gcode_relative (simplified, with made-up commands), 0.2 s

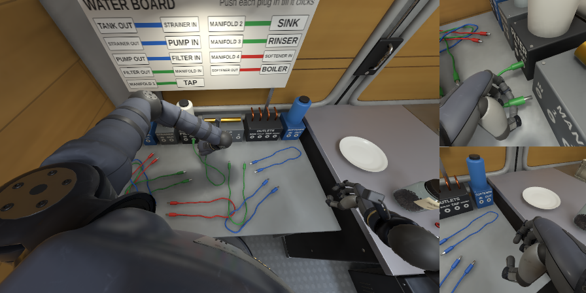R 420 -240 204, 18 47 -86, 93 -36 0, 14, tips 17 26 107, 17 67 107, 6 44 74, -10 40 66, -22 39 60. L 519 288 36, 44 8 -89, 45 -88 15, 3, tips 17 -34 106, 18 -58 108, 6 -45 63, -10 -43 56, -22 -42 51. Base. Head 25 54. Camera 116 31 701, 53 25 -81, 42 -91 0

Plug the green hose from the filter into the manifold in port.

T1 G91 G1 X0.0 Y0.0 Z0.0 A0.0 B0.0 C0.0 S13.9
T2 G91 G1 X3.4 Y2.6 Z-1.1 A-0.2 B0.5 C3.0 S0.0
